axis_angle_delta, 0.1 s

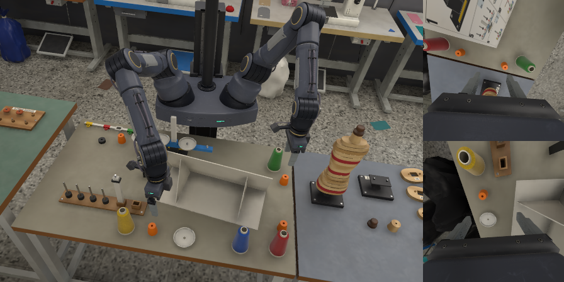R 608 -169 164, 1 5 -100, -97 26 0, 104. L 458 296 237, 0 0 -100, -100 0 0, 60. Base. Camera 1267 -72 1099, -71 7 -70, 3 100 6

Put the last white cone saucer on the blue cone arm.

right position: 1.8 2.8 -3.9; rotation: 0.17 -0.12 -0.98 8.7
left position: 0.0 0.0 0.0; rotation: -0.62 -0.78 -0.06 0.1
base: 0.0 0.0 0.0
